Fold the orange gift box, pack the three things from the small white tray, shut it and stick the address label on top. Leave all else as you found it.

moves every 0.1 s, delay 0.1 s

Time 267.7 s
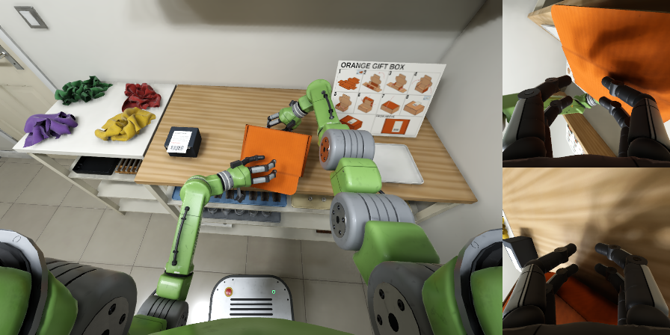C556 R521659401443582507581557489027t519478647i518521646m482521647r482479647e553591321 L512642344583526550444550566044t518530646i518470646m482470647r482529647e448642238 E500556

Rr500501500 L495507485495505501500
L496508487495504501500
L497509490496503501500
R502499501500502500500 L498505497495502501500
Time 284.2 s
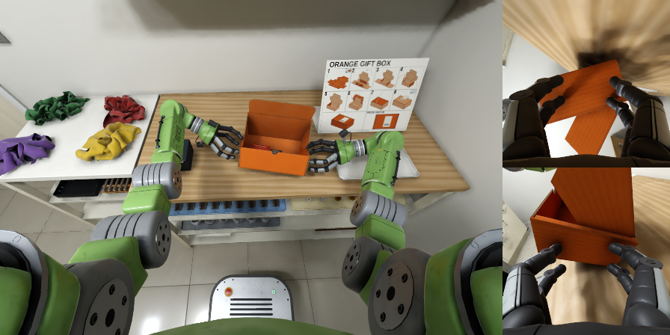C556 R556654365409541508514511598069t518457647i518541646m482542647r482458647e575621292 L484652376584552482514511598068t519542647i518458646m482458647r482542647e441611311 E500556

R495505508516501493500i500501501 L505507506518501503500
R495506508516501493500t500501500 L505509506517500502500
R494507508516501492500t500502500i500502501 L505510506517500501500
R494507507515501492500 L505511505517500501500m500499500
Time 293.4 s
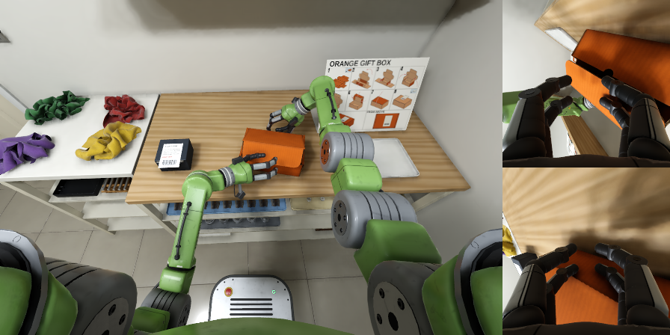C556 R524657403443582508581558489026t519479647i518521646m482521647r482479647e554594321 L514639350582524551444548567044t518530647i518471647m482470647r482530646e449643244 E500556

Lr500508502
hold
hold
L500500508500501498500t499498499
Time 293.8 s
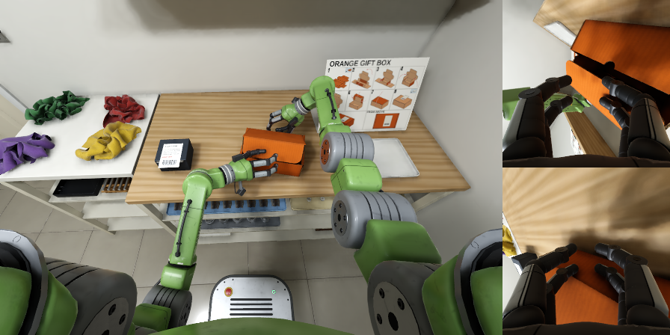C556 R524657403443582508581558489026t519479647i518521646m482521646r482479647e554594321 L514639351583522552444547569044t518531647i518471647m482470647r482530647e449644244 E500556

R499501496m500500501 L500500514498500496500
L502497513489498495500
L503495509480496494500t499496499
L503492506475494494500t500499500r500511501
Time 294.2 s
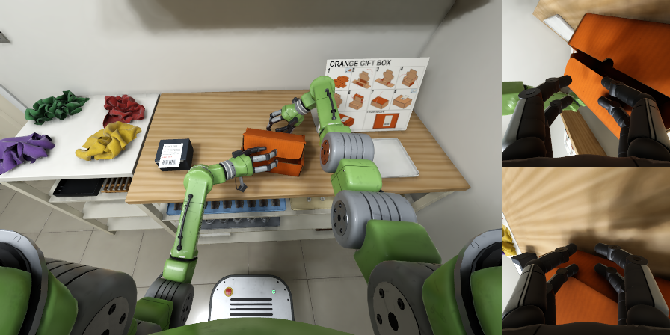C556 R524657403443582508581558489026t519479647i518521646m482521647r482479647e554594321 L514638355582524551446559559042t517529646i518471647m482470647r482528647e450643249 E500556

L503492505474494494500t501501501r500511501
L503492506474493493500
Rm500501500 L502493506474493493500
L501494506474493494500r500511502
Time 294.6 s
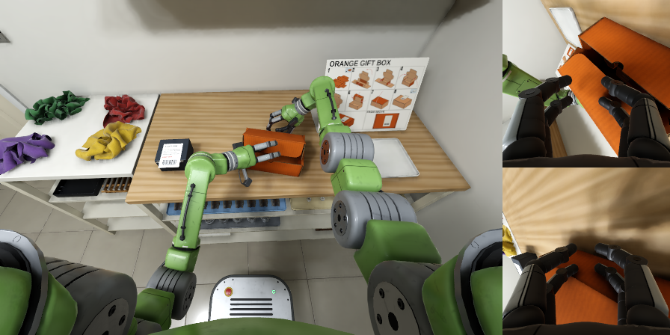C556 R524657403443582508581558489026t519479647i518521646m482521647r482479647e554594321 L515635357580535548448581528043t518530647i518471647m482470647r482530646e451640256 E500556

L501493507474492494500
L501493507474491495500
L500495507474491496500
L500495508475490497500r500505500
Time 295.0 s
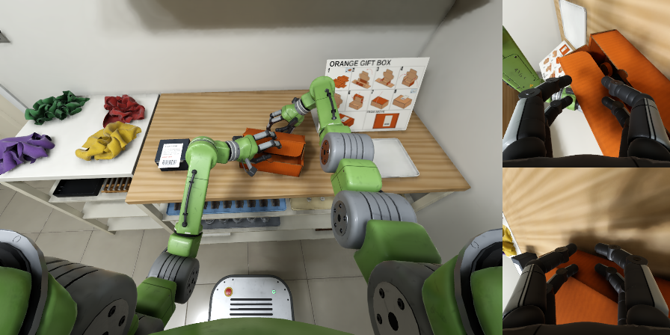C556 R524657403443582508581558489026t519479647i518521646m482521647r482478647e554594321 L516633360577547543453588489043t518530647i518471647m482470647r482536648e453635264 E500556

L501497508476490498500r500502500
L502504506483492499500r500500499
L503511504491496500500r500498500
L501514499498500501500r500496500
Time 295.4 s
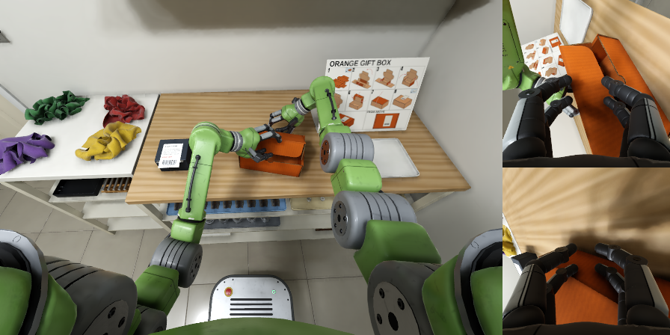C556 R524657403443582508581558489026t519479647i518521646m482522647r482478647e554594321 L516635362574556538457582463043t518530647i518471647m482470647r482537647e455632269 E500556

L499514495502502502500r500495500
L498515492504502502500r500494500
L498514492503502501500r500494499
L498510494m500502500r500494499
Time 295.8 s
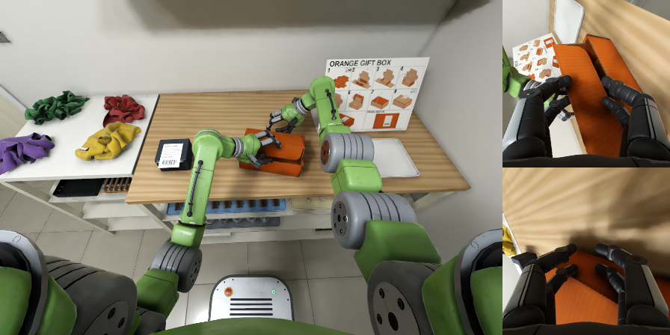C556 R524657403443582508581558489026t519479647i518521646m482522647r482478647e554594321 L516641360573556538454582467043t518530647i518471647m482468647r482534647e454634266 E500556

Rr500501500 Lm500503500r500493499
L501501498496497498500m500504500
L503501496491493495500r500493499
L503502495489491494500m500505500
